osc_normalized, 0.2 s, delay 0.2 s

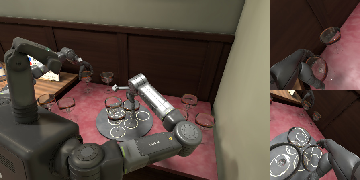R 529 -92 154, 0 0 -100, 76 65 0, 96, tips 15 -21 118, 21 115 119, 4 112 122, -13 113 118, -27 106 101. L 701 384 132, 0 0 -100, -99 17 0, 91, tips 15 10 124, 21 -96 125, 4 -97 125, -13 -94 122, -27 -90 109. Base. Camera -135 -477 742, 74 40 -54, 48 -88 1

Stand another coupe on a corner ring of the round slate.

[0.044, -0.154, 0.060, 0.000, 0.000, 0.000, -1.00, -0.009, 0.005, -0.001, 0.000, 0.000, 0.000, 0.000, 0.000, 0.000, 0.000, 0.000, 0.000, -0.001, 0.014, -0.011, -0.017, -0.044, 0.068, -0.003, 0.006, -0.042, -0.59, 0.000, 0.000, 0.000, 0.000, 0.000, 0.000, 0.000, 0.000, 0.000, 0.000, 0.000, 0.000, 0.000, 0.000, 0.000, 0.000, 0.000, 0.000]
